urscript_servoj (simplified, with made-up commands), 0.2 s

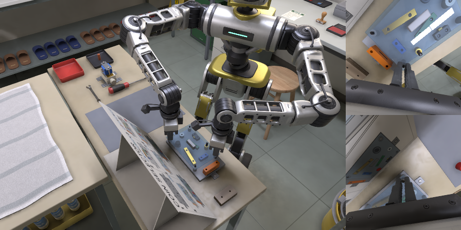R joints 99 23 -114 88 -81 71 118, 474 -96 46, -1 -1 -100, -83 -55 1, 8. L joints 77 27 -83 92 -102 91 -15, 460 86 47, 0 0 -100, -98 -17 0, 8. Torso joints 363. Base. Camera 1008 202 803, -61 -33 -73, -47 88 0
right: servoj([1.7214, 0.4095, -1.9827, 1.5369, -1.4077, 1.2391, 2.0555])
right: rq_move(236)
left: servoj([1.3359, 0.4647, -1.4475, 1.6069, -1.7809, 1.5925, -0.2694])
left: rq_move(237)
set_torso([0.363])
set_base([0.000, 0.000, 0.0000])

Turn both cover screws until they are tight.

right: servoj([1.7375, 0.4021, -2.0189, 1.5382, -1.3917, 1.2021, 2.5503])
right: rq_move(255)
left: servoj([1.3494, 0.4667, -1.4809, 1.6076, -1.7689, 1.5649, -0.7523])
left: rq_move(254)
set_torso([0.366])
